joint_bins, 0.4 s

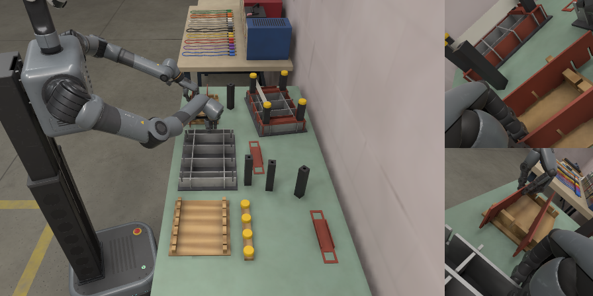R joints 49 5 -50 55 64 -52 -38, 594 112 51, -1 2 -100, 23 97 2, 0, tips 17 40 123, 24 55 124, 6 54 124, -13 53 120. L joints 19 66 -45 91 60 -30 10, 578 380 60, 1 0 -100, -95 32 -1, 0, tips 17 -37 123, 24 -52 125, 6 -53 124, -13 -52 122. Torso joints 785. Base. Camera 239 -1153 1044, 24 73 -64, 95 -32 -1

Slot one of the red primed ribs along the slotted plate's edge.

127 129 128 130 127 128 129 0 126 109 136 129 142 134 128 135 131 128 131 129 127 135 132 137 129 124 132 0 128 128 128 128 128 128 128 127 129 128 128 128 128 128 128 128
